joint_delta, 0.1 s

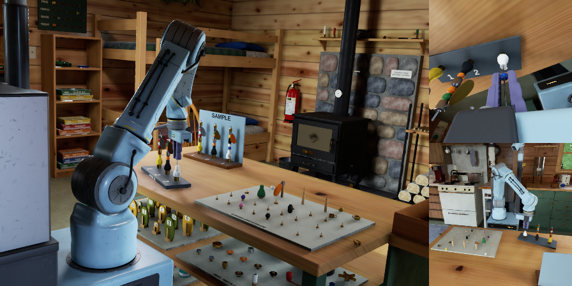R joints -6 34 40 102 -45 64 56, 478 277 102, 2 -1 -100, -26 -96 1, 12. Torso joints 464. Base. Camera -426 -871 432, 67 72 -19, 74 -67 6

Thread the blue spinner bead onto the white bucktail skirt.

R500500500500500500500497 B500500500
